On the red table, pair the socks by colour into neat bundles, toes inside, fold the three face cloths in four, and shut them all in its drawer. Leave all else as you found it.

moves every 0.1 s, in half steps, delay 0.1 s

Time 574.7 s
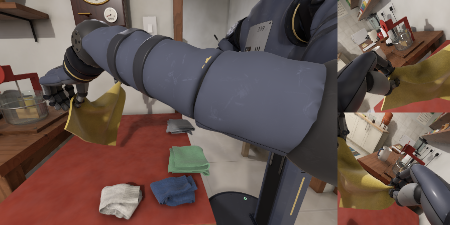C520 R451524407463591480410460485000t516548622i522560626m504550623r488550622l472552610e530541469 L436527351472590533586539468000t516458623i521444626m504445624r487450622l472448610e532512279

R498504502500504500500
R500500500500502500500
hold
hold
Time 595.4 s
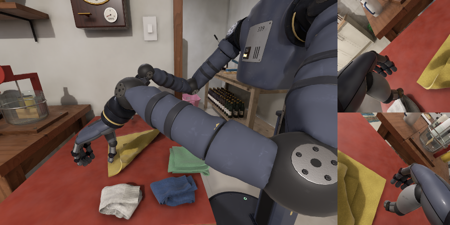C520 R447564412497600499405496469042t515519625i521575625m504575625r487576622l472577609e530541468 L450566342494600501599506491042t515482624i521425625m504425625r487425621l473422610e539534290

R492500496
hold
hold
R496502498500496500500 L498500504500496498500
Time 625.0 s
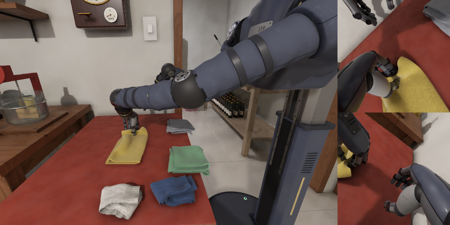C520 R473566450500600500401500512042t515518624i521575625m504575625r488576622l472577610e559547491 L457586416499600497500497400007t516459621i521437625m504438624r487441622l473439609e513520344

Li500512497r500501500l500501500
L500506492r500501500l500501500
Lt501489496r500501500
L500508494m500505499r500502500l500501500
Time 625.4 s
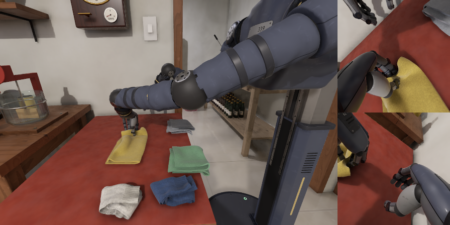C520 R473566450500600500401500512042t515518624i521575625m504575625r488576622l472577610e559547491 L457585415499600497500497400007t516459621i521437625m504439625r487443622l473440609e512520343

Li499512496l500501500
Lm500505498
Lt501488495i499513496m500505498l500501500
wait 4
L500502496r500501500
L500496494502500500500
L500484492506500500500l500501500e493492474
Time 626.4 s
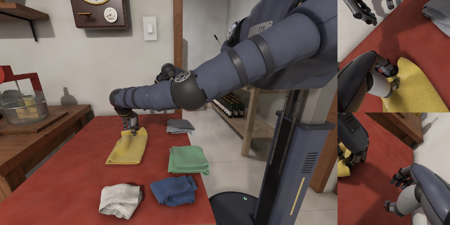C520 R473566450500600500401500512042t515518624i521575625m504575625r488576622l472577610e559547491 L457585415500600497500497400006t516460622i520438625m504439625r487444622l472442609e512520342

L502472492510500499500t501487495m500505498e492490464
L501462488512500499500
L501460486514502499500
L501458482514500499500i500512496
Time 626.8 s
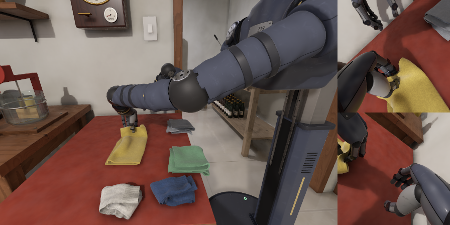C520 R473566450500600500401500512042t515518624i521575625m504575625r488576622l472577610e559547491 L457578413500600506500506400005t516459621i520439625m504440625r487444622l472442609e511519334

L501460478516500499500
L500462470518500499500
L500466466518500499500
L500472464518500501500
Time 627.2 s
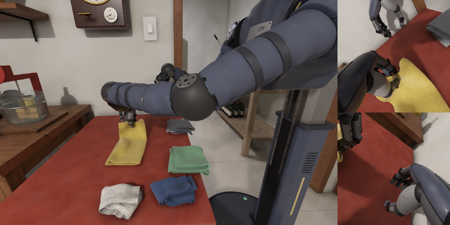C520 R473566450500600500401500512042t515518624i521575625m504575625r488576622l472577610e559547491 L457570407500598518500518402005t516459621i521439625m504440625r487444622l472442609e513520324

L502478462518500501500
L502482458518500499500
L499486454518500499500
L499492452518500499500
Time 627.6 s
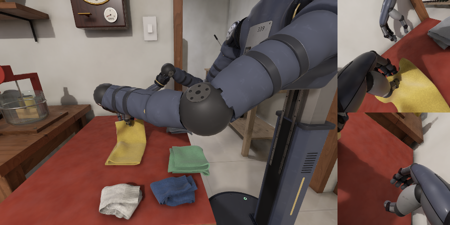C520 R473566450500600500401500512042t515518624i521575625m504575625r488576622l472577610e559547491 L457565399500595530500530405005t516459621i521439625m504440625r487444622l472442609e517524315

L499500454518500501500
L502510456518500501500
L502518456516500499500
L502520456516500499500
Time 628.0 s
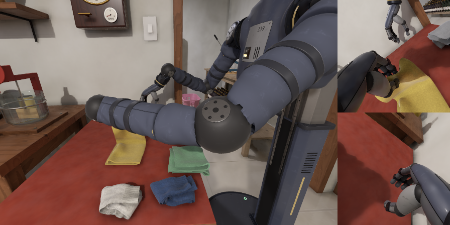C520 R473566450500600500401500512042t515518624i521575625m504575625r488576622l472577610e559547491 L457567390500591542500542409004t516458621i521439625m504440625r487444622l472442609e522528309

L500524458516500499500
L500528460516502499500
L500530464516502499500
L502532466516500501500
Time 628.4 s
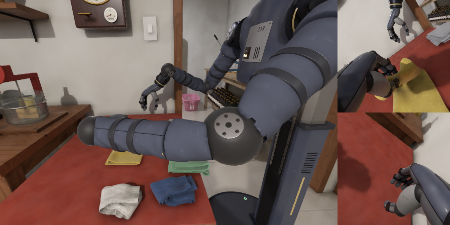C520 R473566450500600500401500512042t515518624i521575625m504575625r488576622l472577610e559547491 L457572382500585553500553415004t516458621i521439625m503440625r487444622l472442609e525532308

L502532470514500501500
L500532472510500499500
L499528478508500500500
L499522486
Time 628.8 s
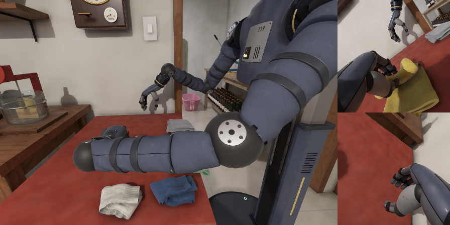C520 R473566450500600500401500512042t515518624i521575625m504575625r488576622l472577610e559547491 L457578376500580560500560420004t516458621i521439625m503440625r487444622l472442609e526534311

L502512492502500500500
L502506496
hold
L500500500
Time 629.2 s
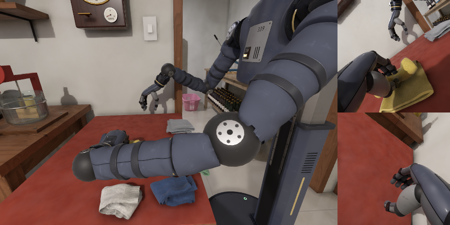C520 R473566450500600500401500512042t515518624i521575625m504575625r488576622l472577610e559547491 L457580375500579561500561421004t515458621i521439625m503440625r487444622l472442609e526535311

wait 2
L500500496
L500500494
L499500490502500500500
L499498486
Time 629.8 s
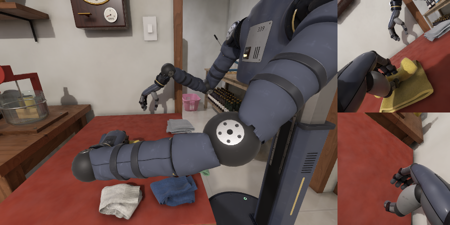C520 R473566450500600500401500512042t515518624i521575625m504575625r488576622l472577610e559547491 L457580374500579561500561421004t515458621i521439625m503440625r487444622l472442609e526534311

L499498484
L499498486
L501500490
L502500492
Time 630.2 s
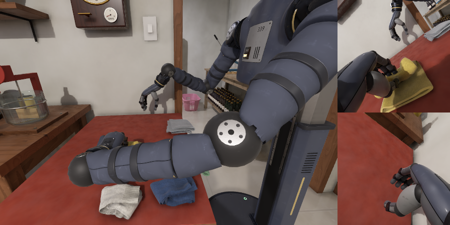C520 R473566450500600500401500512042t515518624i521575625m504575625r488576622l472577610e559547491 L457580371500579561500561421004t515458621i521439625m503440625r487444622l472442609e526534310

hold
hold
hold
hold
L500498504t501490497i499511497
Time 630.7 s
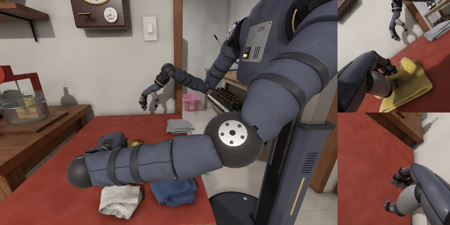C520 R473566450500600500401500512042t515518624i521575625m504575625r488576622l472577610e559547491 L457580370500579561500561421004t515458621i521439625m503440625r487444622l472442609e526534310

L500494506t500499500i500505498m501501499r500496500l500496500
L500494506t500511503i500497500m501495501r500491500l499490500
L500494506t500512503m500496501l500492500
L500496506t500519502i500488500m500488501r500490500l500490500
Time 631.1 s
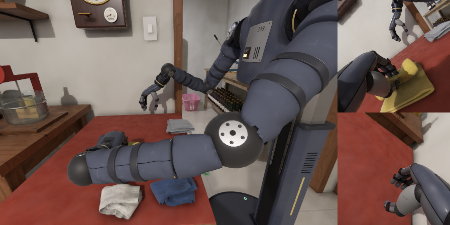C520 R473566450500600500401500512042t515518624i521575625m504575625r488576622l472577610e559547491 L457579372500579561500561421015t515466624i521437625m504436625r487437622l472435609e526534310

L498496506t500508501i500496500m500497500r500496500l501497500
L500494508t500510500i500491500m500491500r500490500l500490500
L500494508t500501500i500499500m500499500r500496500l500496500
L500496506t500508500i500491500m500491500r500490500l500490500
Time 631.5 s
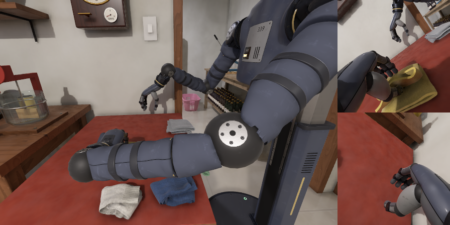C520 R473566450500600500401500512042t515518624i521575625m504575625r488576622l472577610e559547491 L457578373500579561500561421035t515478625i521428625m504428626r487428622l472426609e527534310

L500494506t500502500i500498500m500498500r500498500l500498500
L500494506t500509500i500491500m500491500r500491500l500491500
L500496506t500502500i500498500m500498500r500498500l500498500
L500494508t500510500i500491500m500491500r500491500l500491500
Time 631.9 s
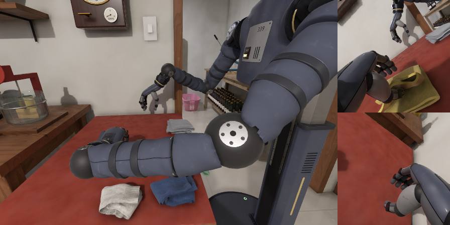C520 R473566450500600500401500512042t515518624i521575625m504575625r488576622l472577610e559547491 L457577374500579561500561421049t515485625i521421625m504421626r487421622l472419609e527534310

L500494508
Li500494500
hold
hold
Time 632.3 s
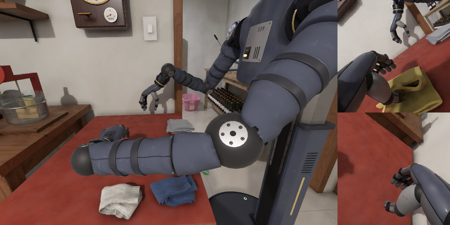C520 R473566450500600500401500512042t515518624i521575625m504575625r488576622l472577610e559547491 L457576375500579561500561421062t515492625i521415625m504415626r487415622l472413609e527534310

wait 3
L500498496
L499498488e499494490
L501498478500498500500e501494482
L500498468
L502496462498498500500
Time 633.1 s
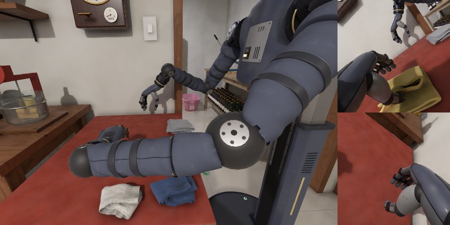C520 R473566450500600500401500512042t515518624i521575625m504575625r488576622l472577610e559547491 L457576373500579561500561421062t515492625i521415625m504415626r487415622l472413609e527534308

L502492456494498500500
L502490456490500499500
L502486458488500499500
L504480462486496499500
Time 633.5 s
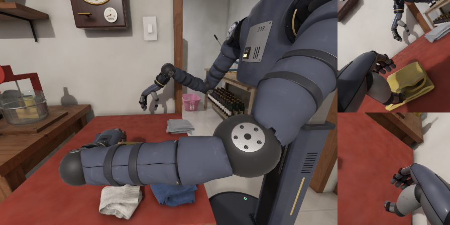C520 R473566450500600500401500512042t515518624i521575625m504575625r488576622l472577610e559547491 L457574363499582557501557418062t515492625i521415625m504415626r487415622l472413609e529532301

L506474462482488499500
L508468464478482497500
L508466468476478497500
L509468473478476497500e527470440
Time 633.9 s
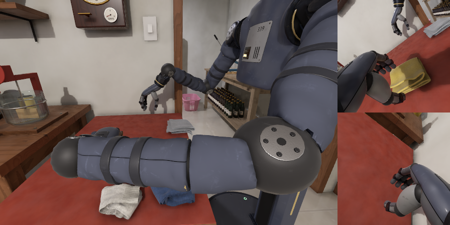C520 R473566450500600500401500512042t515518624i521575625m504575625r488576622l472577610e559547491 L458569354496589544510545411062t515492625i521415625m504415626r487415622l472413609e534528289

L509476479482476497500
L507480480484478497500t500496500i500503500m500502500
L509484481484478495500t500498500i500502500r500502500l500502500
L507484482486476495500t500494500i500503500
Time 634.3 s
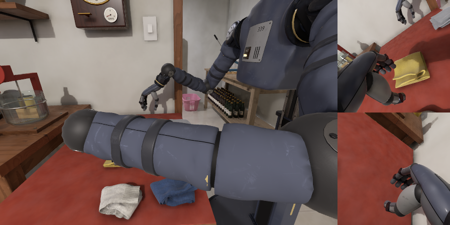C520 R473566450500600500401500512042t515518624i521575625m504575625r488576622l472577610e559547491 L459564349491595530527531409060t515491625i521416625m504416626r487415622l472413609e539522279

L507486482486476495500t500498500i500502500m500502500r500503500l500503500
L507488484486476495500t500497500i500503500
L507488486488474493500t500491499i500506500m500504499r500504500l500503500
L509490489490474493500t500499500i500501500m500501500
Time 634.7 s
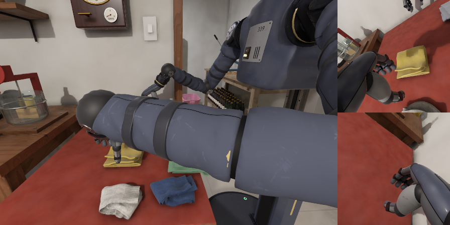C520 R473566450500600500401500512042t515518624i521575625m504575625r488576622l472577610e559547491 L461562345491598518544520413054t515487625i521419625m504418626r487418622l472416609e542517274

L509492489490474493500t500493499i500504499m500504499r500504500l500504500
L508496492490474495500t500501500i500501500m500503500r500503500l500502500
L506496496492478494500t500496500i500503500m500501500l500503500
L506498500496484496500t500501500i500501500m500502500
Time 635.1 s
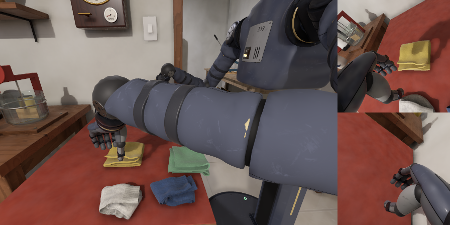C520 R473566450500600500401500512042t515518624i521575625m504575625r488576622l472577610e559547491 L462560343493599509561512421044t515482624i521423625m504422625r487422622l472420609e543515271

L504498500498490498500t500496500i500502500m500501500r500501500
Lt500502500i500500501
Li500499500m500501500
Li500499500
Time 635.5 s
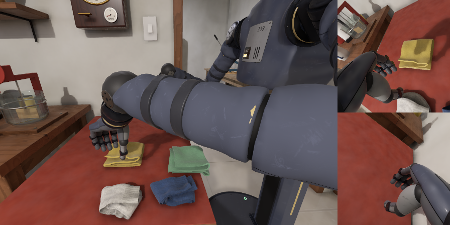C520 R473566450500600500401500512042t515518624i521575625m504575625r488576622l472577610e559547491 L463560343494600507566510425042t515481624i521424626m504423625r487423622l472421609e543514271

hold
L500500500 E502499
E514499
E537497
E567496
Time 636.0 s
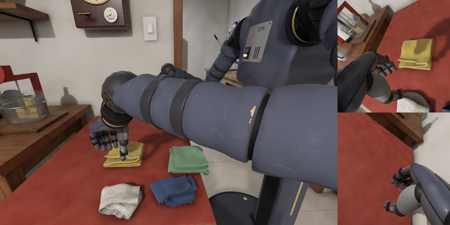C520 R473566450500600500401500512042t515518624i521575625m504575625r488576622l472577610e559547491 L463560343494600507566510425044t515483624i521423625m504424625r487423622l472421609e543514271

E598493
E625492
E646490
E659490
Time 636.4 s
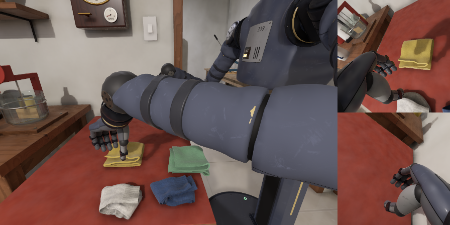C520 R473566450500600500401500512042t515518624i521575625m504575625r488576622l472577610e559547491 L463560343494600507566510425044t515483624i521423625m504424625r487423622l472421609e543514271

E664489
E660489
E647490
E627492
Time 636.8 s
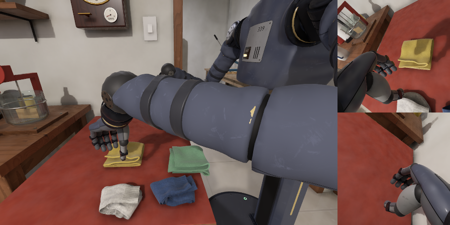C520 R473566450500600500401500512042t515518624i521575625m504575625r488576622l472577610e559547491 L463560343494600507566510425044t515483624i521423625m504424625r487423622l472421609e543514271

E600494
E568496
hold
hold
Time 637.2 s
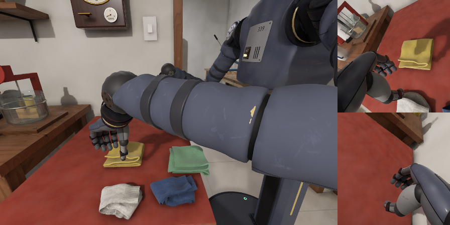C520 R473566450500600500401500512042t515518624i521575625m504575625r488576622l472577610e559547491 L463560343494600507566510425044t515483624i521423625m504424625r487423622l472421609e543514271

hold
hold
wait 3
E495500
E478500
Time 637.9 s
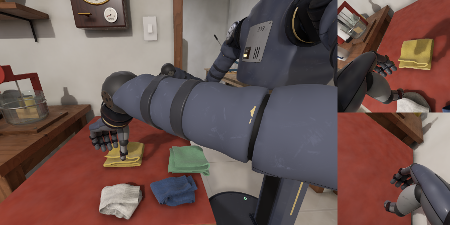C520 R473566450500600500401500512042t515518624i521575625m504575625r488576622l472577610e559547491 L463560343494600507566510425044t515483624i521423625m504424625r487423622l472421609e543514271

E451501
E419502
E388503
E364503
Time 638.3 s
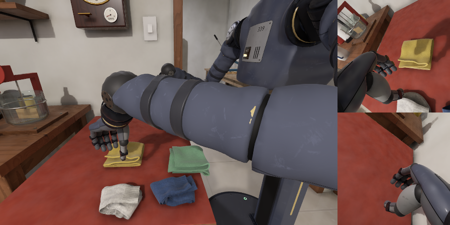C520 R473566450500600500401500512042t515518624i521575625m504575625r488576622l472577610e559547491 L463560343494600507566510425044t515483624i521423625m504424625r487423622l472421609e543514271

E347503
E339503
E340504
E351504
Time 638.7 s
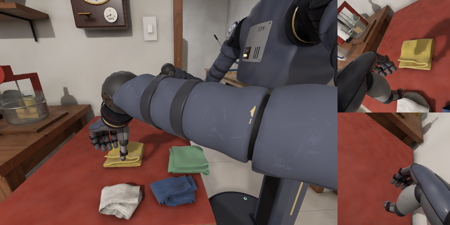C520 R473566450500600500401500512042t515518624i521575625m504575625r488576622l472577610e559547491 L463560343494600507566510425044t515483624i521423625m504424625r487423622l472421609e543514271

E370503
E397502
E430502
hold
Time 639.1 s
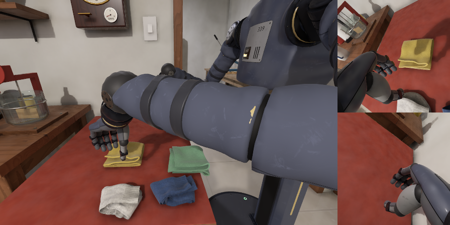C520 R473566450500600500401500512042t515518624i521575625m504575625r488576622l472577610e559547491 L463560343494600507566510425044t515483624i521423625m504424625r487423622l472421609e543514271

hold
hold
hold
hold
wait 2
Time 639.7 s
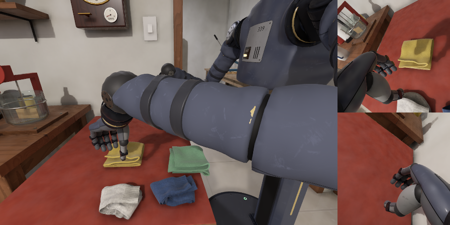C520 R473566450500600500401500512042t515518624i521575625m504575625r488576622l472577610e559547491 L463560343494600507566510425044t515483624i521423625m504424625r487423622l472421609e543514271

B498500500
B490500500
B479500500
B467500500
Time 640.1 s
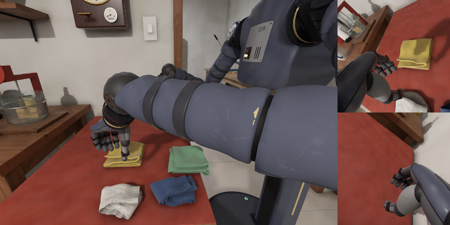C520 R476567450501600500401501512042t515518624i521575625m504575625r488576622l472577610e563547491 L466561343494600507566509425044t515483624i521423625m504424625r487423622l472421609e547514271

B456500500
B447500500
B440500500
B436500500
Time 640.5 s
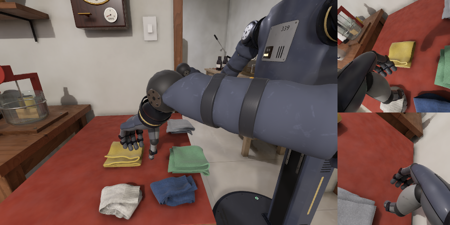C520 R498566451500600500401500512042t515518624i521575625m504575625r488576622l472577610e584547491 L489560343494600507566510425044t515483624i521423625m504424625r487423622l472421609e569514272

B434500500
B433500500
B435500500
B440500500
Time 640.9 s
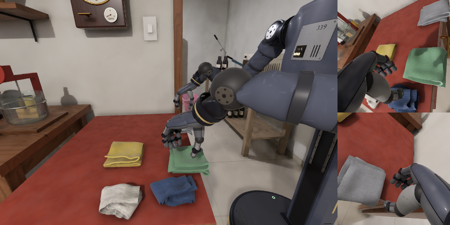C520 R527566451500600500401500512042t515518624i521575625m504575625r488576622l472577610e613547492 L517560344494600507566510425044t515483624i521423625m504424625r487423622l472421609e597514272

B447500500
B456500500
B466500500
B477500500
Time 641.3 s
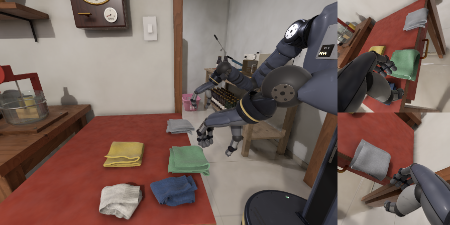C520 R546566452500600500401500512042t515518624i521575625m504575625r488576622l472577610e632547492 L537560344493600507566510425044t515483624i521423625m504424625r487423622l472421609e616514273

B489500500
hold
hold
hold
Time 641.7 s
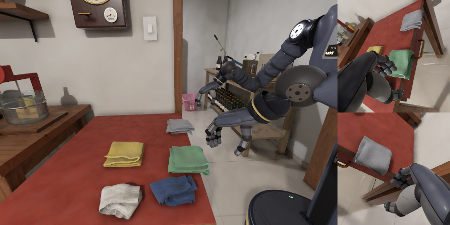C520 R548566452500600500401500512042t515518624i521575625m504575625r488576622l472577610e635547492 L539560344494600507566510425044t515483624i521423625m504424625r487423622l472421609e619514273

hold
hold
hold
hold
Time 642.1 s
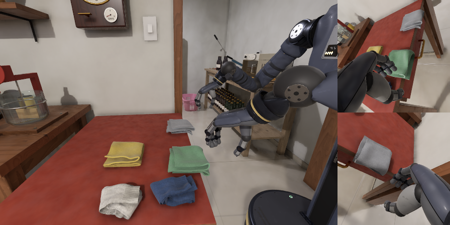C520 R549566452500600500401500512042t515518624i521575625m504575625r488576622l472577610e635547492 L539560344494600507566510425044t515483624i521423625m504424625r487423622l472421609e619514273

R502502494500500504500
R507504484502498508500
R513510470502496514500
R515516456501496520500
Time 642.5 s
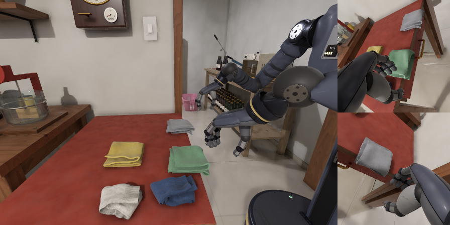C520 R549567449494600500401494511042t515518624i521575625m504575625r488576622l472577610e637548491 L539560344494600507566510425044t515483624i521423625m504424625r487423622l472421609e619514273

R518524447503496526500
R516528438503496530500
R514532436501494532500
R512534436501494532500
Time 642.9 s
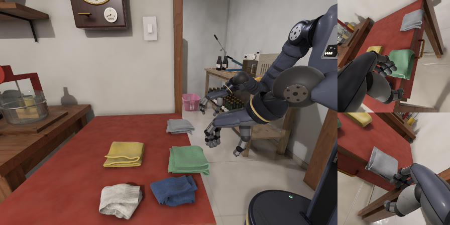C520 R552573436474596502404474507042t515518624i521575625m504575625r488576622l472577610e647554486 L539560344494600507566510425044t515483624i521423625m504424625r487423622l472421609e619514273

R510538436501494532500
R506540434501494532500t500501500r500499500l500499500e545522457
R502546432501494534500t501505500i500497500m500499500e542522449
R496552430501494536500t500502500i500498500m500498500r500498500e540522437
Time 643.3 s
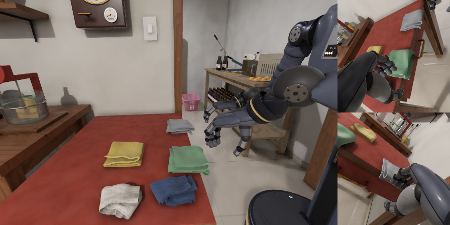C520 R552581422452588501413452503041t515519624i521575625m504575625r488575622l472577610e656559476 L539560344494600507566510425044t515483624i521423625m504424625r487423622l472421609e619514273

R492556432501494536500t501505500i500497500l500499500e534520429
R490556434501494536500t500500501i500499500m500498500r500498500l500498500e516516432
R486558440499494532500t500503500i500498500m500499500e483510457
R480558449499494528500t500499500i500499500m500499500e455504475
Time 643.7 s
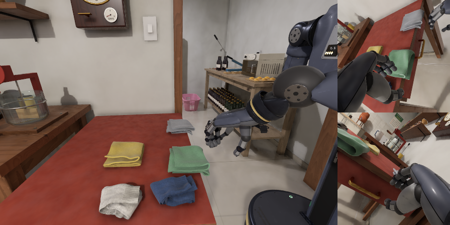C520 R549593408432573499427432499035t515522625i521572625m504573625r488573622l472575610e659562463 L539560344494600507566510425044t515483624i521423625m504424625r487423622l472421609e619514273

R465552465499496522500r500499500e439500478
R455550473499496516500t500499500m500501500r500499500l500499500
R441548480498498512500m500499500
R434548484498498508500
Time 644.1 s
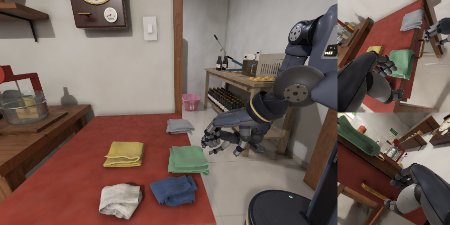C520 R539604401422563497437422497035t515522624i521571625m504573625r488572622l472574610e644562457 L539560344494600507566510425044t515483624i521423625m504424625r487423622l472421609e619514273

R436544490
R446540496
R464528499500500500500
R480518499
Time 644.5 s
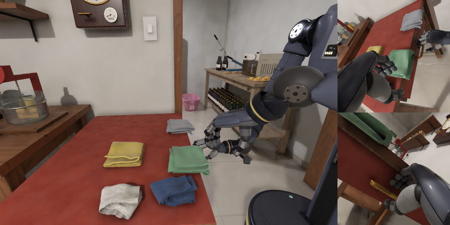C520 R528612400421561496439421497034t515522624i521571625m504571625r488572622l472574610e630559448 L539560344494600507566510425044t515483624i521423625m504424625r487423622l472421609e619514273

R492508500
hold
R500500502
hold
hold
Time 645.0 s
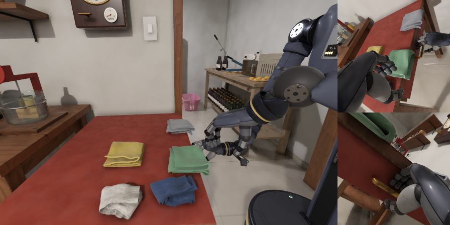C520 R527613400421562496438421497034t515522624i521571625m504571625r488572622l472574610e629558447 L539560344494600507566510425044t515483624i521423625m504424625r487423622l472421609e619514273

hold
Rt500504500i500495500m500496500r500495500l500495500
hold
Rt500504500i500495500m500496500r500495500
Rt500504500i500495500m500496500r500495500l500494500
Rt500504500i500495500m500496500r500495500l500494500
